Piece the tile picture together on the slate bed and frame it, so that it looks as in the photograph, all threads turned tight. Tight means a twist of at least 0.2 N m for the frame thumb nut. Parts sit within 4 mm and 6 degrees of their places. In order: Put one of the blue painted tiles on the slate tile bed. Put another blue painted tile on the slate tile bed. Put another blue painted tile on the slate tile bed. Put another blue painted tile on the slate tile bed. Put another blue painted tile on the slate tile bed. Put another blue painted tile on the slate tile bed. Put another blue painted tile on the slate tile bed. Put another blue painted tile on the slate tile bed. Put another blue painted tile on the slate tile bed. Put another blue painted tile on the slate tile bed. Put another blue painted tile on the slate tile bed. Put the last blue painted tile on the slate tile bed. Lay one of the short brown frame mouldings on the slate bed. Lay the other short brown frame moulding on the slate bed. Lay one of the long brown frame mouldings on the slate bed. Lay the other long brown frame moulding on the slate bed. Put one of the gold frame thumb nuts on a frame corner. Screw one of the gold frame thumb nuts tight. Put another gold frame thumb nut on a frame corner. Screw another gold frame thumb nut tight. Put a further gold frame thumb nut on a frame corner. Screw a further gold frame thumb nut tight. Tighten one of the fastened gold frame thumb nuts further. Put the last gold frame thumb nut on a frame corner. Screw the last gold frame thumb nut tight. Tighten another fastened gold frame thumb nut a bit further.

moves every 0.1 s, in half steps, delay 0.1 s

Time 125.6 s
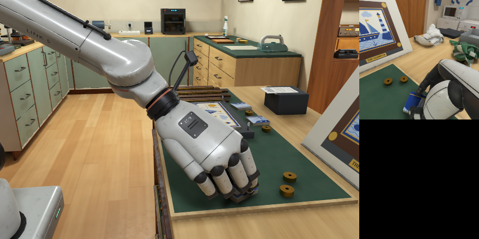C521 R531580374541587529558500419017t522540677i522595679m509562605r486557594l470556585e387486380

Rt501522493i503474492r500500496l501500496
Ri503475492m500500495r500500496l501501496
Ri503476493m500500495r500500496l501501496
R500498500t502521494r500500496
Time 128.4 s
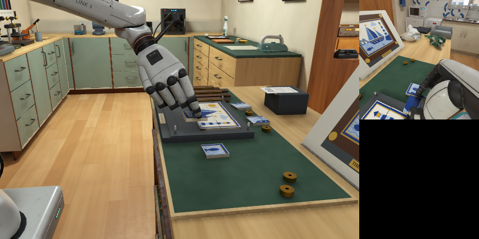C521 R512563436550586508518499402019t521538677i521593678m509564589r486561580l469560572e401485386

R483510552501506501500
R491506525
R497502506501500501500t502518496i503482495
Rt502517496i503483495
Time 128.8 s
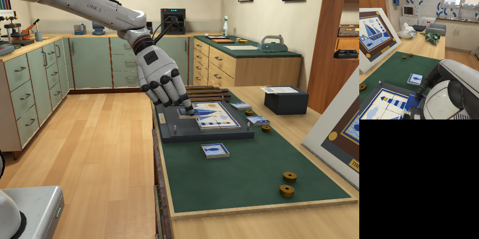C521 R509565445550586506513499401018t521539677i522593678m509564589r486561580l469560572e407487395

Ri502483495
R499498499503500500500t501516496i501484495
hold
R499506496
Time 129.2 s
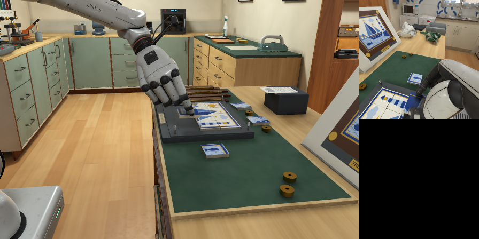C521 R509565445550587507513500401019t521538677i521593678m509564589r486561580l469560572e407487394

R497520494500502500500
R497530494
R497530497500502500500
R499524499
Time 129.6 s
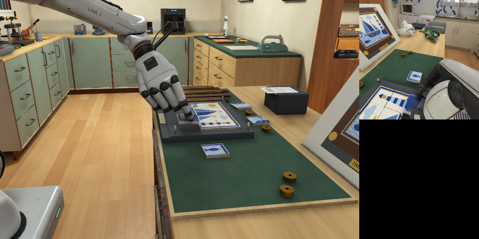C521 R509570445550587506512500401019t521538677i521593678m509564589r486561580l469560572e408487395

R500516497
R500508497
R503502497
R503502497
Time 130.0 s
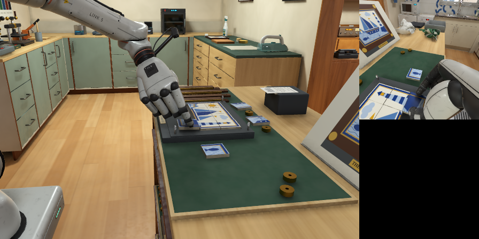C521 R509574445550587506511500401019t521538677i521593678m509564589r486561580l469560572e409488396

R501508499
R500508497
R500504494
Rt502515496i503485496m500500501r500500501l501499501
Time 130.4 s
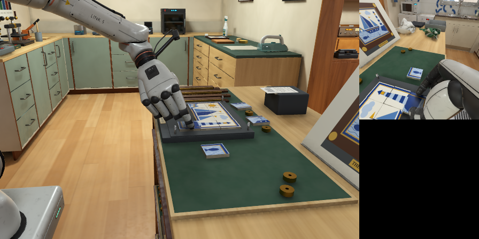C521 R510575445550587506512500401019t521538677i521593678m509564589r486561580l469560572e409488397

Rt501508498i501493498m500500503r500498506l500500503
Rt501500499i500501499m500498509r500496512l502496507
Rt500498500i499504500m499498514r500498507l501498506
Rt501497500i500505500l500499504
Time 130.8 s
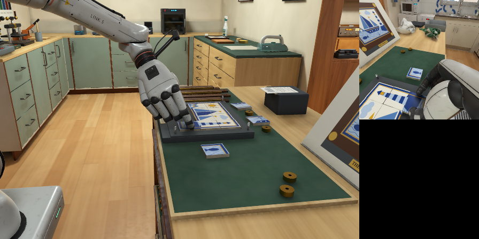C521 R510575444550587506512500401018t521538676i522594678m509562595r486558589l470557578e409488397

Rt500497500i500503500m500500507r500500503l500499502
Rr500499504l500500502
Rm500501502r500500503l500500502
Rt500501500r500500502l500500502
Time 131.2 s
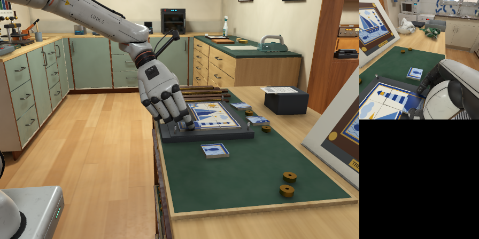C521 R510575444550587506511500401023t521535676i522598678m509561605r486557593l469556582e409488397

Rl500500502
Rl501500502
Rl501500502
R499498496l501499501
hold
R499498496
hold
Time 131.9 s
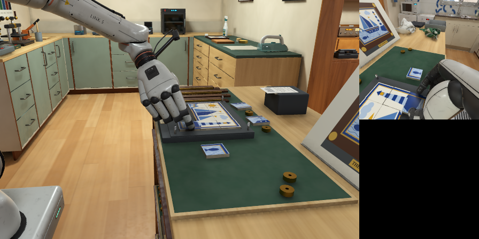C521 R510575444550587506511500401023t521536676i522598678m509562606r486557594l470556584e409488396

hold
R500490497
R500482497
R499466499
R503456500t500499500
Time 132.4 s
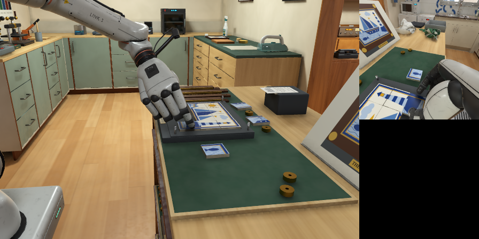C521 R510573444550587506512500401023t521536676i522598678m509562606r486557594l470555584e409488396

R532460513
R569472528500498500500
R598484542500496500500
R609488548500494500500
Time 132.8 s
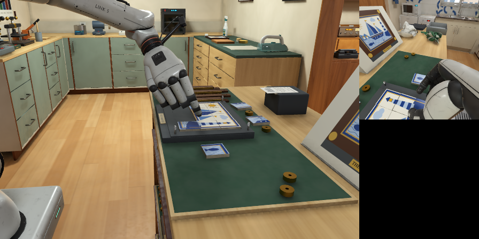C521 R517566447549587506512500401023t521535676i522598678m509562606r486557594l470555584e412489399

R613494552501494499500
R615500551502494496500
R611512549502494496500
R602520546502494496500
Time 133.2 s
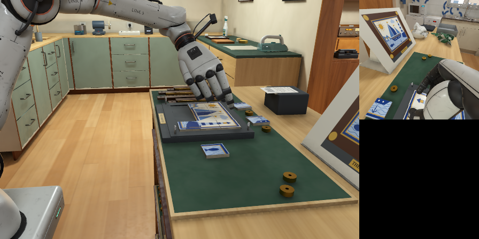C521 R544565460548587507515500401023t521535676i522598678m509562606r486557594l470555584e433502416

R577522534
R552518522
R525508512
hold
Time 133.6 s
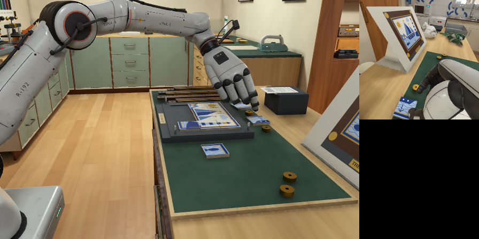C521 R559569466548587508517500401024t521535676i522598678m509562606r486557594l470555584e442511423

hold
R499498499501498499500
hold
hold
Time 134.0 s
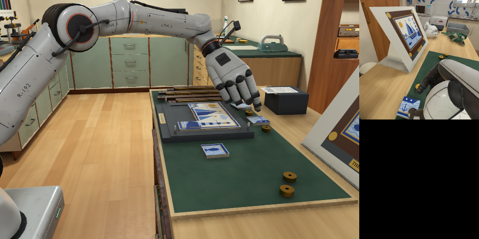C521 R560570467549587509518500402024t521535676i522598678m509562606r486557594l470555584e442511423

R508514500500496500500
R517530500500494500500
R521540502
R518534502501498499500
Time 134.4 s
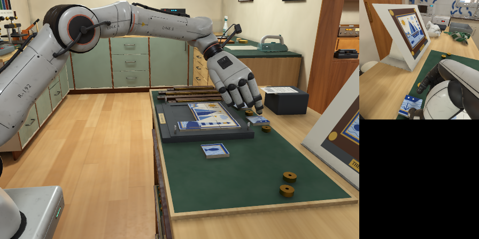C521 R562574467548587510520500402024t521535676i522598678m509562606r486557594l470555584e444513423

R513526502501498499500
R508512500
R501504499
hold
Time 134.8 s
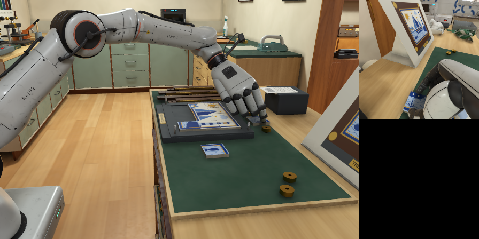C521 R565579468549587511521500402024t521535676i522598678m509562606r486557594l470555584e446515424

R499498499
Rt500502500i500499500
Rt500505500i500493500
Ri500495500
Rt500504500
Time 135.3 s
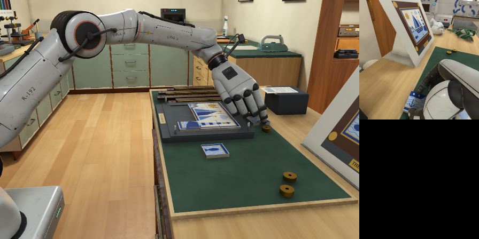C521 R565580468549587511521500402021t522537677i522597678m509562606r486557594l470555584e446515424

Rt499504500i499500500
Rt500508498i500491498m500500498r500500498l500500499
Rt501519495i502480495m500499495r500500496l500500496
Rt502527491i504471491r500500496l501501496
Rm500500495r500500496l501501496
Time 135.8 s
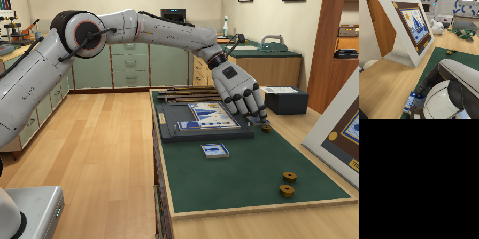C521 R565579468549587511521500402017t521539677i521594678m509562603r486557592l470555583e446515424

Ri504473491m500500495r500500496l501501496
R499498499t502525492i504475492r500500496
R499492499t502524493i504476493m500500496r500501496l500501497
R499484499t502521494i503479494m500500496r499501496l500501497
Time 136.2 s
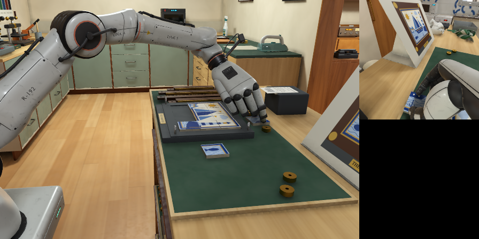C521 R565579468549587511521500402017t521540677i522594678m509561597r486557586l470557577e446515424

R497466497t501513496i501486496m500500496r499501496l500501497
R497452497t501509497i501490497m500500496r499501496l500501497
R497442497i501490497m500501497
R500440497t501511497i501489497m500502498r500502498l500501498
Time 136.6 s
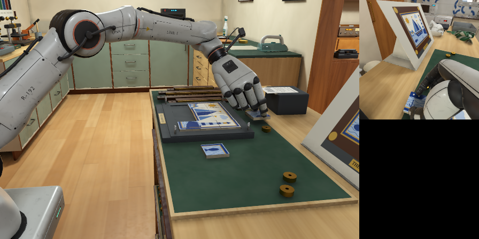C521 R565573468549587511521500402017t521539676i522594678m509562592r486558582l469558574e445515424

R500460497t501513497i501488497m500502498
R499484499t501514497i501487497r500502499
Rt501517496i502484496
Rt501513497i502488497r499502499
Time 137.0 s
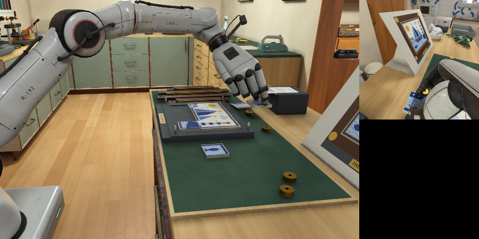C521 R565565468548587511521501402019t521539676i521594678m509564589r486560580l469559572e445515424

R496496496500498500500
R482492493499488499500
R465488489499476499500
R448482486501464499500t501514497i501486496
